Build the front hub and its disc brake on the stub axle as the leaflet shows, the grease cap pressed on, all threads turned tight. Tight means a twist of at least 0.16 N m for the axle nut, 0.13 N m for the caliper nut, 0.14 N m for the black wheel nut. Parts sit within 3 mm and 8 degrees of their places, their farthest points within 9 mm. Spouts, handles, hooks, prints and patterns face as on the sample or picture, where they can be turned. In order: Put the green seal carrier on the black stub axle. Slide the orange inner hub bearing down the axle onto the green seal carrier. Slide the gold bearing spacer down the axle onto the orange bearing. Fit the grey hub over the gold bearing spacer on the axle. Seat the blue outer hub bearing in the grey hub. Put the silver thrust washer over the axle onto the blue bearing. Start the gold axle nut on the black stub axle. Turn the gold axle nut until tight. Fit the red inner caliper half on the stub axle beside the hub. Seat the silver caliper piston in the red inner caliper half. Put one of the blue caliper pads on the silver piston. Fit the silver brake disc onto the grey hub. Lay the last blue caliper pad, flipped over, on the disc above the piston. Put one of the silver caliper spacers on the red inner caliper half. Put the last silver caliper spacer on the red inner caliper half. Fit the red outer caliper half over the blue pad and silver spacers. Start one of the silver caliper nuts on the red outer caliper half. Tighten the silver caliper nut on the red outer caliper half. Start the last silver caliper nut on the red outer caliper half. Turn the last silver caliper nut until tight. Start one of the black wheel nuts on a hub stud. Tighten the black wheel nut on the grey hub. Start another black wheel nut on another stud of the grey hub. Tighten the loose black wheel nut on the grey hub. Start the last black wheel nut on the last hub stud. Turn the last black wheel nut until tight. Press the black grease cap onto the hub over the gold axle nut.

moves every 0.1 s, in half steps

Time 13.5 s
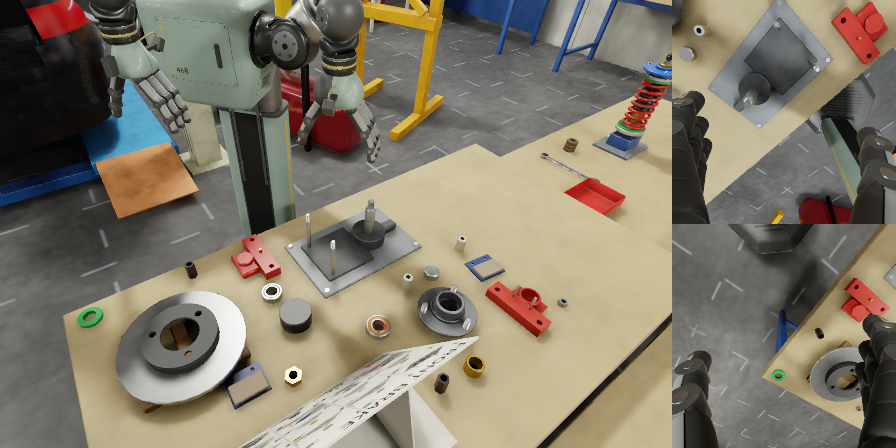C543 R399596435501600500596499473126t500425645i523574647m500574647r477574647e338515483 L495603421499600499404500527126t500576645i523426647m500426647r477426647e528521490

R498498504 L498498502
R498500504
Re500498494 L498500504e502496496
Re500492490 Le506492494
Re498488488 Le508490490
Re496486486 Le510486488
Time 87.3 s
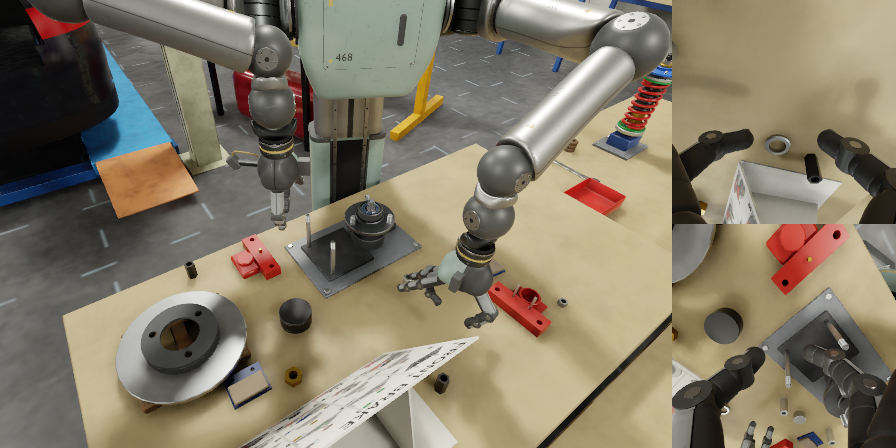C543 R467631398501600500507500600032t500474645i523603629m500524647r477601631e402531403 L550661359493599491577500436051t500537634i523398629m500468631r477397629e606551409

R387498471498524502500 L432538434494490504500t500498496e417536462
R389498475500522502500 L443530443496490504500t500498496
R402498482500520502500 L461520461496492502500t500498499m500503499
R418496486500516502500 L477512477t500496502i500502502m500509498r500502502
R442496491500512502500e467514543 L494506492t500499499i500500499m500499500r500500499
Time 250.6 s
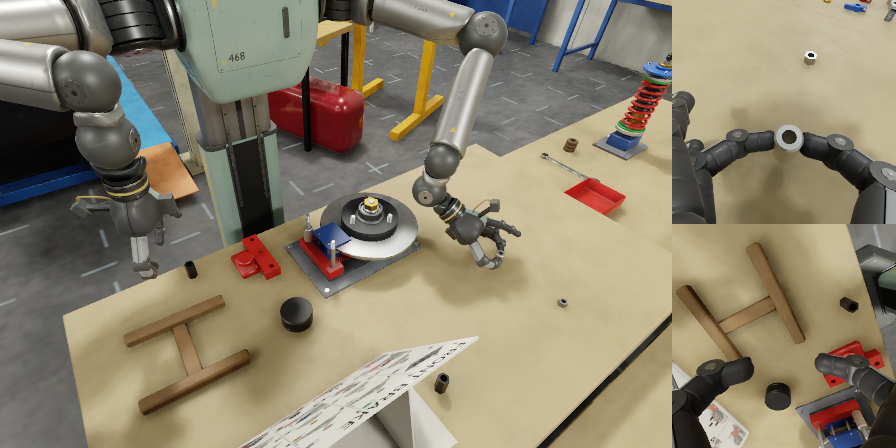C543 R417630368500600500484500599047t500467629i523603629m500532630r477602629e347544376 L594669407575553462455499411016t500520628i523418643m500487631r477419643e573568477

L502514506496500506500i500498499r500497499e504502508
L500514506e502508508
L500512504e500510504
L498510502
L500512504t500496498i500502501m500507496r500502501
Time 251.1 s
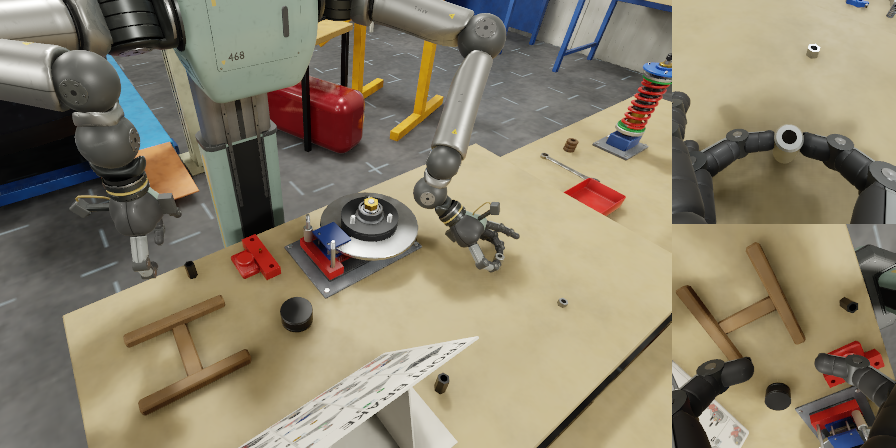C543 R417630368500600500484500599047t500467629i523603629m500532630r477602629e347544376 L594671408574554461455498411016t500521629i523416643m500487631r477415642e573570478

Lt500495498i500503501m500508496
Lm500509495r500504502
Lt500494498i500504501
Lt500493497i500503501m500510494r500505502
L500510504
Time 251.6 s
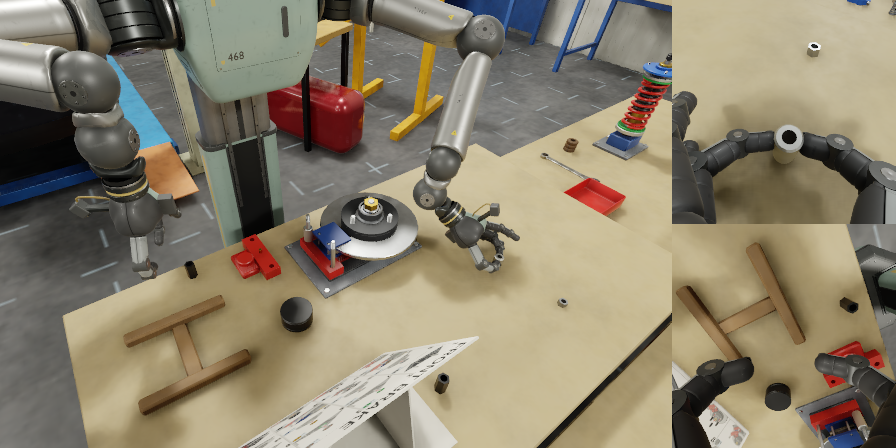C543 R417630368500600500484500599047t500467629i523603629m500532630r477602629e347544376 L594672408575555462455499411015t500520628i523421644m500487631r477416642e573571478

L498512504i500501501r500505503
L498514504r500507503
Lt500494498m500510495r500505503
L500510506t500497499m500505498r500503501
L500508506t500501500m500501500r500500501
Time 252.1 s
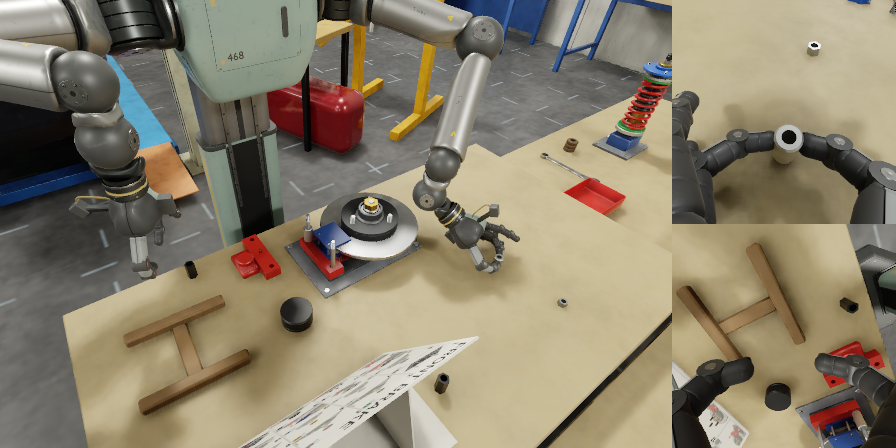C543 R417630368500600500484500599047t500467629i523603629m500532630r477602629e347544376 L594672407575555462455500411015t500520629i523422645m500487631r477415642e573571478

L500504506i500500499m500499500r500501500
Lr500501500
Lt500501499m500499499r500499499
Lt500502500i500497499m500498499
Lt500506500i500495498m500494499r500498499
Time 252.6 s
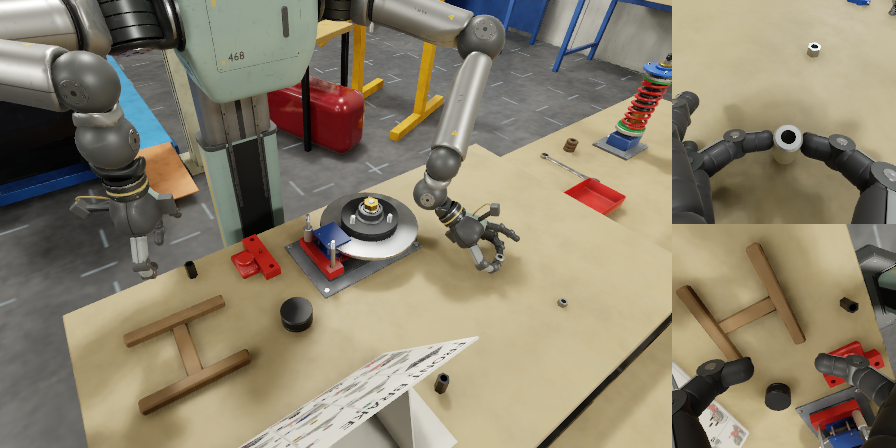C543 R417630368500600500484500599047t500467629i523603629m500532630r477602629e347544376 L594672408575555462455499411020t500522628i523422644m500485631r477415641e573571478

Lt500509501i500487493m500489500r500491495
L496498506i500486492m500490500r500488492
L494484506t500504500i500483490r500486490
L492464506496496504500t500501500i500488492r500487489
L488448506494492508500t500499500i500492494r500493494
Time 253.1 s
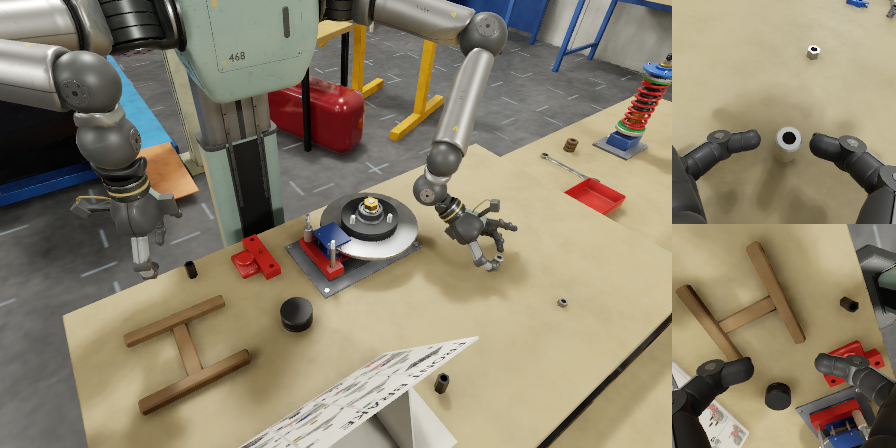C543 R418630368500600500484500599047t500467629i523603629m500532630r477602629e347544376 L593668408574555462456497410038t500530629i523402633m500474631r477400631e574569481

L488452504488478518500r500498498e509516530
L494468502483462530500i500497498e498536518
L500486502479450539500e492538502
L502494500479444543500e490522484
L502500498479442543500
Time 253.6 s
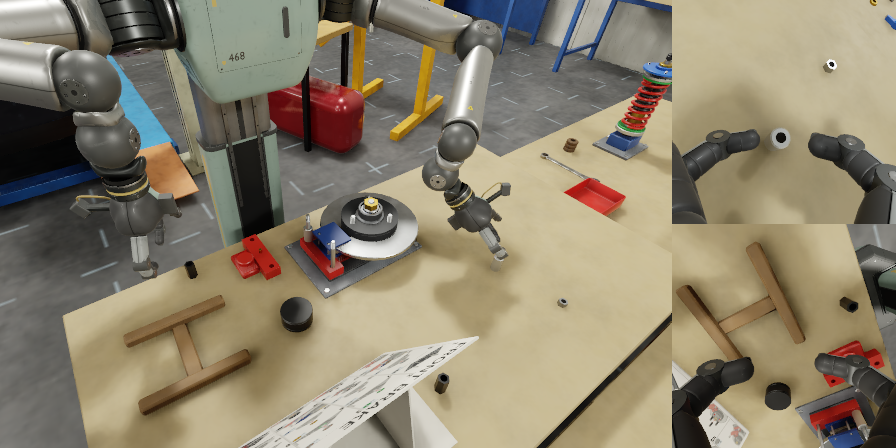C543 R418630368500600500484500599047t500467629i523603629m500532630r477602629e347544376 L592662409566571477494474404038t500529629i523399630m500473631r477398629e575575485

L502500498481440542500i500498498
L504502502483438540500e491500476
L504500502483438538500e493474468
L504500500485438536500e495456464
L504500500487436534500e495450466
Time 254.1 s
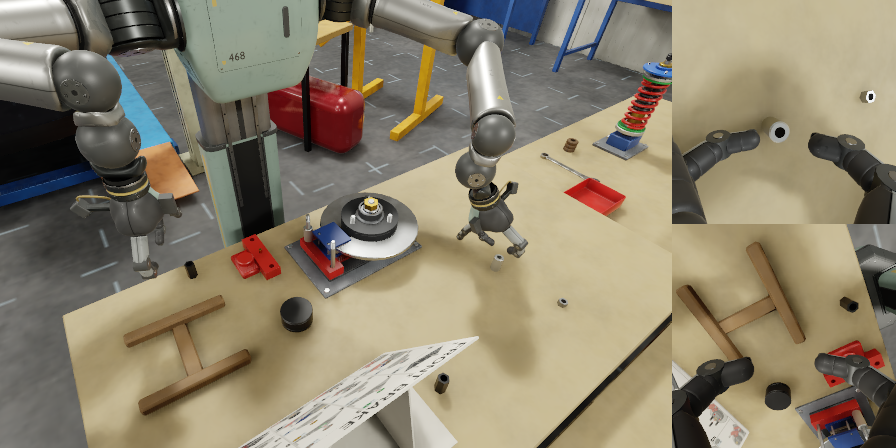C543 R418630368500600500484500599047t500467629i523603629m500532630r477602629e347544376 L592663409543590495557469424038t500529629i523399631m500473631r477398629e573572478

L504502502487434534500e493460468
L504502502487434534500e493476476
L504502502489436534500
L504502504489436534500
L502504504491444530500
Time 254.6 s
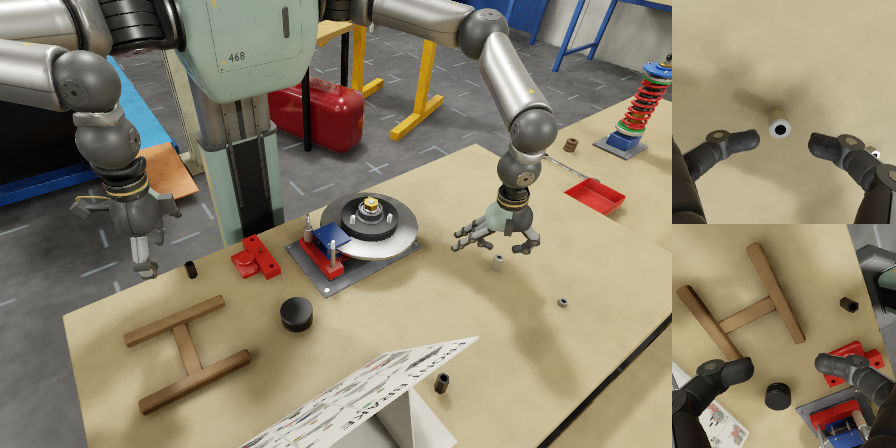C543 R417630368500600500484500599047t500467629i523603629m500532630r477602629e347544376 L593664409513599502596488476038t500529629i523399631m500473631r477398629e572567474

L502502502493454524500e496504488
L500500502496472516500
hold
L498500504500498500500
hold
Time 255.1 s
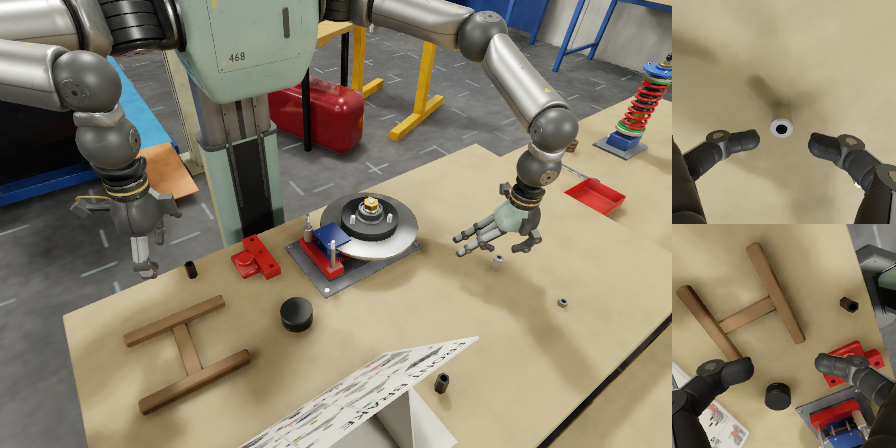C543 R417630368500600500484500599047t500467629i523603629m500532630r477602629e347544376 L593664408500600500600500499038t500529629i523399631m500473631r477398629e572568474

hold
Lt500502503m500497503
Lt500512511m500487511
Lt500528517m500470516
Lt500540513m500462512
Lt500531507m500468505
